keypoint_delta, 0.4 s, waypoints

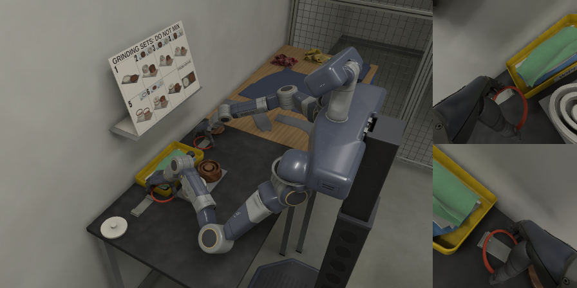R -61 1150 1445, 0 100 0, -87 0 50, 96, tips 15 -13 123, 21 103 125, 4 103 125, -12 99 121, -28 98 106. L -211 1084 1039, 0 100 0, 87 0 -49, 96, tips 15 13 123, 20 -103 125, 4 -102 125, -12 -98 122, -28 -98 105. Base. Camera 1170, 0 63 78, 100 -1 0

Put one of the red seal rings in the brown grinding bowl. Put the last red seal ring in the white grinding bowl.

R500500500491501505508500495t498510503i500496501m500498500r500499500l500500500 L538499520491500503510501497t500491502i500501500m500503501r500501500l500499500
